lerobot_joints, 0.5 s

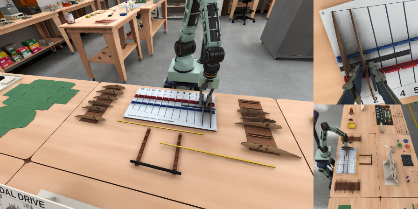R joints -40 12 -15 131 4 39 22, 340 152 40, 0 -1 -100, 0 -100 1, 19. Torso joints 410. Base. Camera 990 81 611, -70 -23 -68, -25 97 -7
{"j1.pos": -40.0, "j2.pos": 11.5, "j3.pos": -14.6, "j4.pos": 130.6, "j5.pos": 4.1, "j6.pos": 38.7, "j7.pos": 22.3, "grip.pos": 14, "t1.pos": 410.4, "forward.pos": 0.0, "left.pos": 0.0, "turn_left.pos": 0.0}

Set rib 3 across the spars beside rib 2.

{"j1.pos": -40.3, "j2.pos": 9.0, "j3.pos": -14.8, "j4.pos": 129.7, "j5.pos": 3.0, "j6.pos": 41.9, "j7.pos": 23.4, "grip.pos": 14, "t1.pos": 410.9, "forward.pos": 0.0, "left.pos": 0.0, "turn_left.pos": 0.0}
